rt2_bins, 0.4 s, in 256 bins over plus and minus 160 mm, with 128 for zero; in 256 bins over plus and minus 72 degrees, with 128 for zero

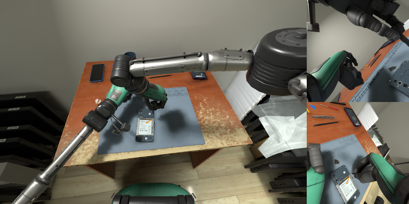R 439 4 843, -13 6 -99, 44 -89 -11, 0, tips 13 38 124, 21 48 122, 4 54 123, -9 33 67, -19 34 62. L 548 95 824, 73 -26 -63, -52 38 -76, 10, tips 17 -29 107, 18 -65 108, 6 -43 74, -10 -40 66, -21 -40 60. Base. Head 0 44. Camera 147 0 1259, 60 0 -80, 0 -100 0

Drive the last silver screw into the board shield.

0 128 129 131 128 128 140 254 128 128 128 128 128 128 128 128 128 128 128 128 128 128 128 128 128 128 128 128 128 228 128 128 128 128 128 128 128 128 128 128 128 128 128 128 128 128 128 128 128 128
